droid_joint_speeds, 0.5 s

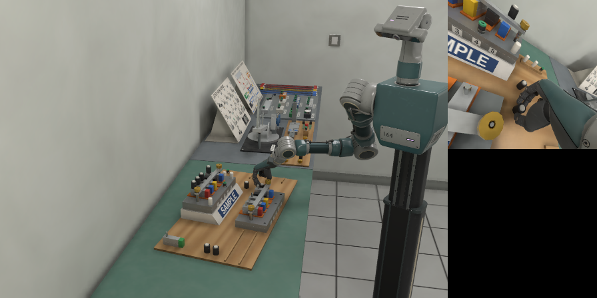R joints -40 6 55 116 9 -66 45, 100 -549 33, -1 0 -100, 12 -99 0, 19, tips 15 30 124, 24 63 125, 6 64 125, -10 40 66, -21 39 60. Torso joints 843. Base. Camera 1581 572 959, -69 -62 -38, -67 74 -1

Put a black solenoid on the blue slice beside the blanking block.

[-0.02, 0.01, 0.03, 0.06, 0.03, -0.06, 0.00, 1.00, 0.002, 0.033, -0.012, -0.002, -0.016, -0.006, 0.000, -0.015, -0.008, 0.000, 0.000, -0.009, 0.002, -0.001, -0.006, 0.000, 0.000, 0.000, 0.000]
